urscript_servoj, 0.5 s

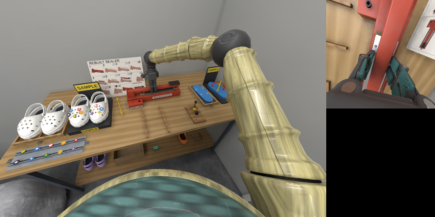R joints 113 0 53 67 -53 -69 -58, 867 144 102, 1 0 -100, 94 34 1, 43. Torso joints 578. Base. Camera 131 6 608, 70 5 -71, 7 -100 0
servoj([1.9654, 0.0044, 0.9235, 1.1651, -0.9197, -1.2025, -1.0149])
rq_move(158)
set_torso([0.578])
set_base([0.000, 0.000, 0.0000])

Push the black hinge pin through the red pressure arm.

servoj([1.9719, 0.0100, 0.9277, 1.1668, -0.9131, -1.2066, -1.0196])
set_base([0.000, 0.000, 0.0001])
